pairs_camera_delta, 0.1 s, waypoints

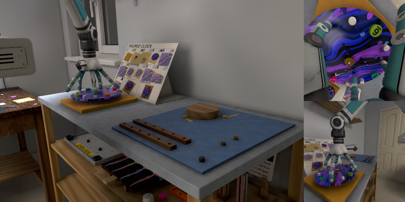R -279 -55 1195, 3 97 24, -34 -21 91, 154, tips 0 -87 146, 112 -36 130, 51 69 146, -48 66 148, -110 -36 132. Base. Camera 295, -4 -97 -24

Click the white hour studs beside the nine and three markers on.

position x=+0 y=+23 z=+2 rotation rx=+0.1 ry=+0.2 rz=-1.0 grip=-44 thumb thumb_x=+0 thumb_y=+30 thumb_z=+4 index index_x=-6 index_y=+2 index_z=+5 middle middle_x=-16 middle_y=-20 middle_z=+5 ring ring_x=+12 ring_y=-16 ring_z=+3 little little_x=+5 little_y=+2 little_z=+4 | base forward=+1 left=+0 turn_left=+0.0
